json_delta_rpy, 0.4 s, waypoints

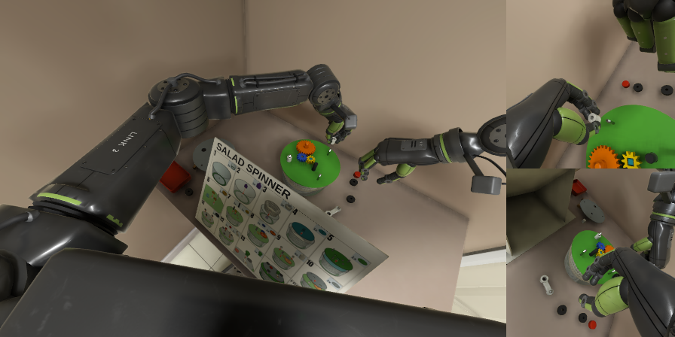R 385 -263 193, 0 1 -100, 36 93 0, 21, tips 15 29 125, 24 65 126, 7 65 125, -10 40 66, -21 40 59. L 525 -179 174, 1 0 -100, -49 87 0, 7, tips 16 -36 124, 24 -58 125, 7 -59 125, -10 -43 56, -22 -42 50. Base. Head 9 56. Camera 93 7 604, 55 9 -83, 15 -99 0

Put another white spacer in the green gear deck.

{"right": {"position": {"x": 0.2, "y": 0.6, "z": 0.0}, "thumb": {"thumb_x": 0.0, "thumb_y": -0.7, "thumb_z": -0.1}, "index": {"index_x": 0.1, "index_y": -0.3, "index_z": 0.1}, "middle": {"middle_x": 0.0, "middle_y": -0.2, "middle_z": 0.2}, "ring": {"ring_x": -0.1, "ring_y": -0.2, "ring_z": -0.4}, "little": {"little_x": 0.3, "little_y": 0.0, "little_z": 0.0}}, "left": {"position": {"x": -2.9, "y": -2.5, "z": -7.2}, "rotation": {"roll": 0.0, "pitch": 0.0, "yaw": 1.0}, "grip": 0.00, "thumb": {"thumb_x": 2.2, "thumb_y": -10.9, "thumb_z": -3.7}, "index": {"index_x": -1.5, "index_y": 5.7, "index_z": -2.0}, "middle": {"middle_x": -0.3, "middle_y": 5.0, "middle_z": -2.3}, "ring": {"ring_x": -0.1, "ring_y": -0.2, "ring_z": -0.1}, "little": {"little_x": 0.7, "little_y": 0.9, "little_z": 0.7}}}
